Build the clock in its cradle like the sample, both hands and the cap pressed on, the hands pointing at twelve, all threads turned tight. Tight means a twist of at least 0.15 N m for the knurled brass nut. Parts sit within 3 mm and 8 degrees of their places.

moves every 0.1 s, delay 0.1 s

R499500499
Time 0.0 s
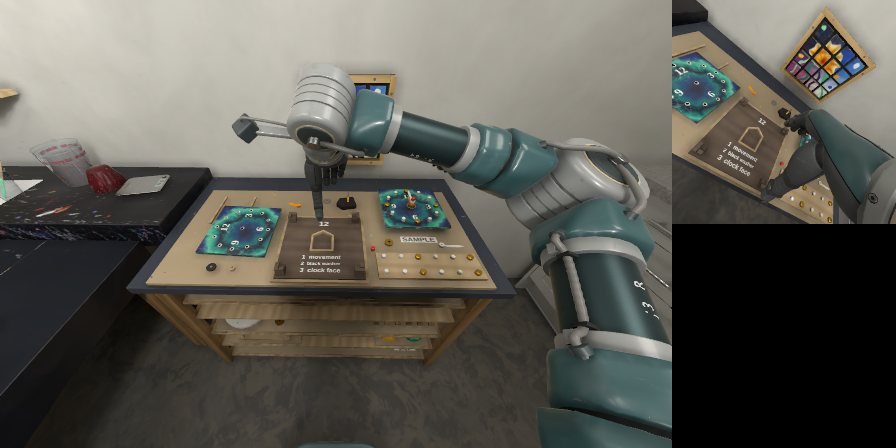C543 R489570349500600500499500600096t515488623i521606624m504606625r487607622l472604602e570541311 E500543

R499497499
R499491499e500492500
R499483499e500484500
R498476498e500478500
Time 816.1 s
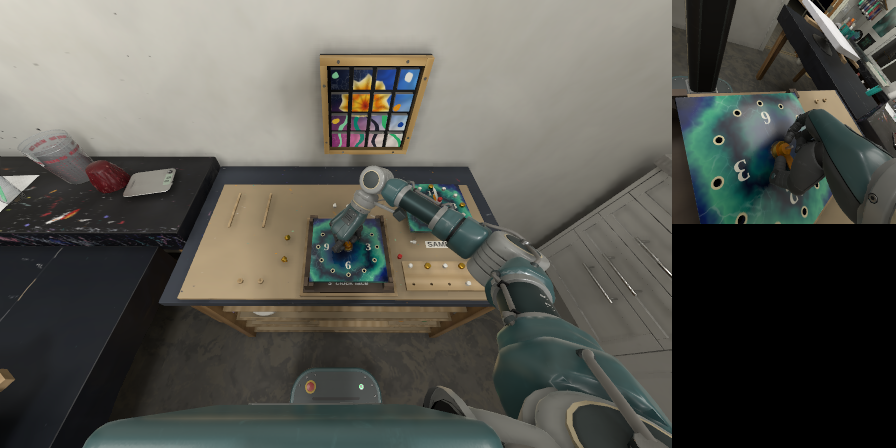C554 R505651339500600500423499436014t519527606i517566608m507545563r490542556l478542551e576598298 E500554

R500499499501526499500t499496500i499503500
R500499499500537500500t499499499m500499504r500500503l500498503
R501499499500542501500t499500499i500501499m500499506r500499504l500499503
R501500499500543501500t499501500m500500506r500497504l501498506
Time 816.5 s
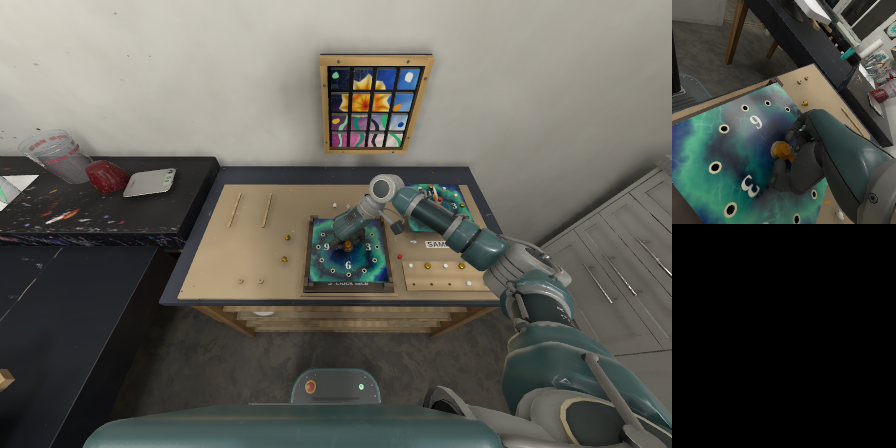C554 R506651339500600500402500479018t518523606i517570608m507544567r490542559l478541553e586600290 E500554

R500500499500543500500m500500506r500499505l501500503
R500499499500542500500m500499505r500499504l500500503
R500499499500536501500r500501503l500500502
R499499498500527501500r500500502
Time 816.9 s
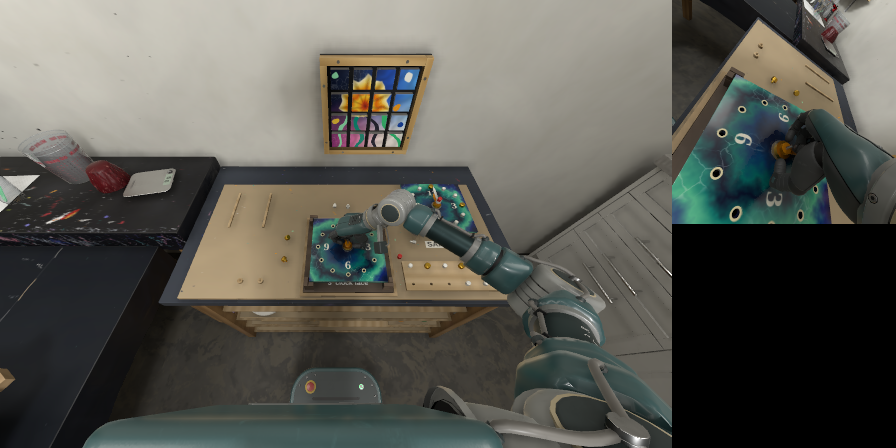C554 R506651340500600500405500531018t517524607i517570608m507543573r490540563l478540557e592601283 E500554

R499500499500515500500m499500501r500500502
Rl500500501
R499500499500501500500r500500501
hold
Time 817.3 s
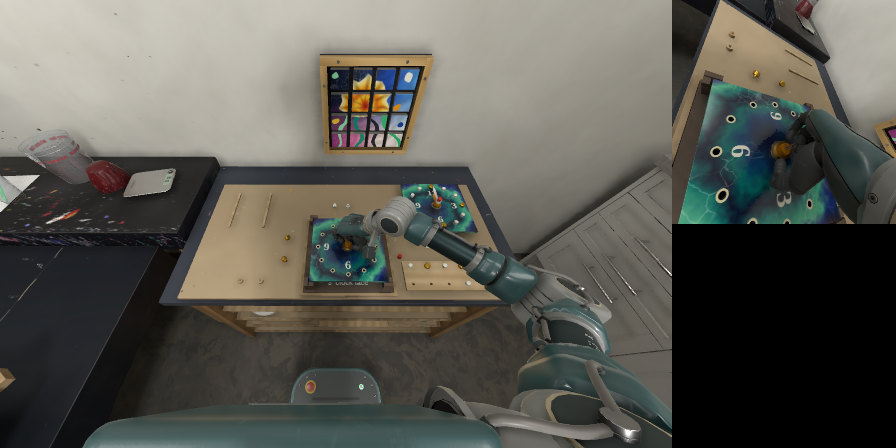C554 R506651340500600500412500548017t517524607i517570608m506543574r490540566l478540559e593603279 E500554

Rl501499501
hold
Rt500503500i500497500
Rt500505500i500495500
R499500499500499500500
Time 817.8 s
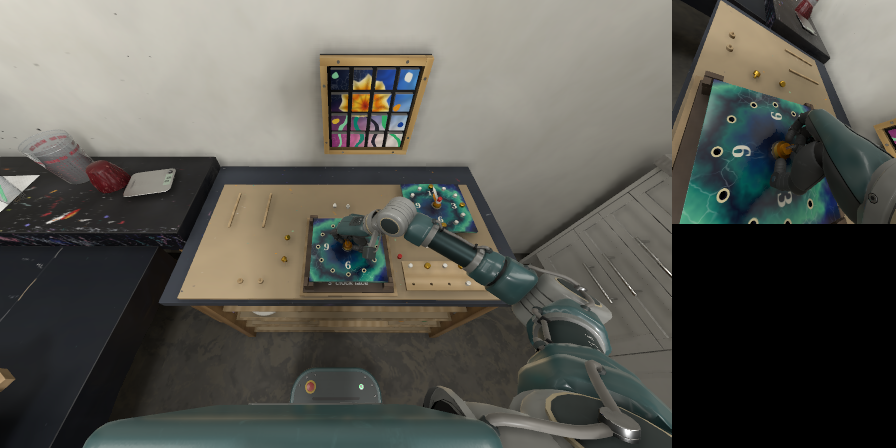C554 R506651339500600500412500548015t517525607i517568608m506543574r490540566l479539560e593603279 E500554

Ri501495500
R499500499500499499500t499499499i500498499
R499500499500499499500t500501498i501496498m501500498r500500498l500500498
R499500499500498500500m501500497r500500497
